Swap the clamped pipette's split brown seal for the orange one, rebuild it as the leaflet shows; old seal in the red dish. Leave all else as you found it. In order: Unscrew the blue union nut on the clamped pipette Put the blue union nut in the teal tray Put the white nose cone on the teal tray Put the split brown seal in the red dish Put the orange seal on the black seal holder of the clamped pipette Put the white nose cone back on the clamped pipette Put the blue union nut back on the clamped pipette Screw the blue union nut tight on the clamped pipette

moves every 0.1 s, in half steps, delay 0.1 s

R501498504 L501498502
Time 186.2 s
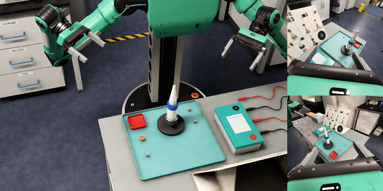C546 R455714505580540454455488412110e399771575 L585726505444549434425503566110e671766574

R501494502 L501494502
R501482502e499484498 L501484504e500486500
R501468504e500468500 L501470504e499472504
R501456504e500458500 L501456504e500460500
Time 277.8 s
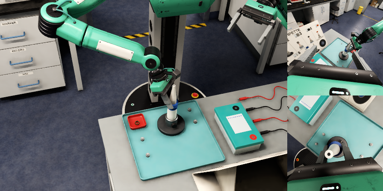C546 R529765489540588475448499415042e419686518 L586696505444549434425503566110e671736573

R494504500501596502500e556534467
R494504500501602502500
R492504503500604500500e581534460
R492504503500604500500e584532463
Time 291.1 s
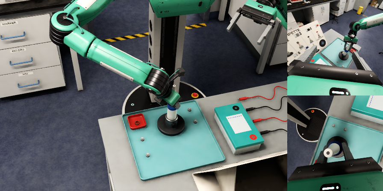C546 R528766491539588525555500416042e424687514 L585696505444549434425503566110e671737572

R499502498500584500500e476468515
R499502498500580500500 Le501500502
R497502499501576502500
R496504499501574502500e491516505
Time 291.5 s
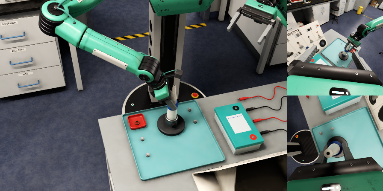C546 R529765490547588500500499400042e420683517 L586696505444549434425503566110e671736573

R496504499501574502500
R496504499500574500500
R494504500500578500500
R494504500501586502500e536532476
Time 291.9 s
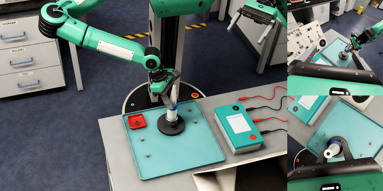C546 R529765489540588474447499415042e419687518 L586696505444549434425503566110e671736573

R494506500503592501500
R494506500503592501500e564530464
R494506500501590502500
R494508502500590500500
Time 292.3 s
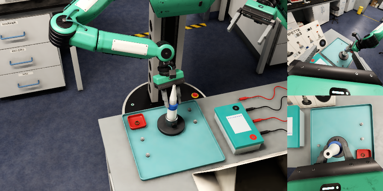C546 R528765489511588454403500476042e433695510 L586696505444549434425503566110e671736572

R492508503500588500500e571530472
R492508503502584499500e566526478
R493510505502578499500
R495510504500564500500
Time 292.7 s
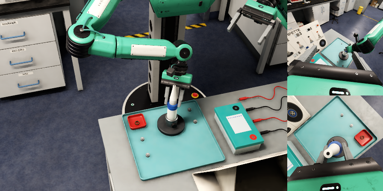C546 R527765489485588455405500533042e444699505 L586696505444549434425503566110e671736573

R495510504500548500500
R495510504500544500500
R495510504500542500500e523504494
R495508504502542499500e524484491
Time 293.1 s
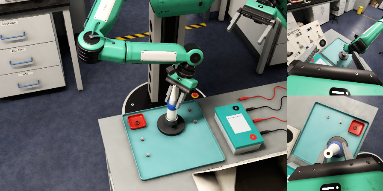C546 R527765489468588465427500568042e452704504 L586696505444549434425503566110e671736573

R497508503501540497500e523480492
R497508503499534498500e519494495
R497508503499526498500
hold
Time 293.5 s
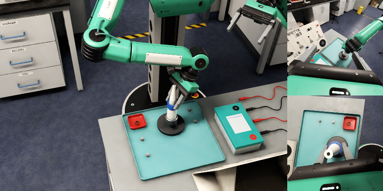C546 R526766489460588475447500585042e456700502 L586696505444549434425503566110e671736573

hold
hold
R498508501500506500522
hold
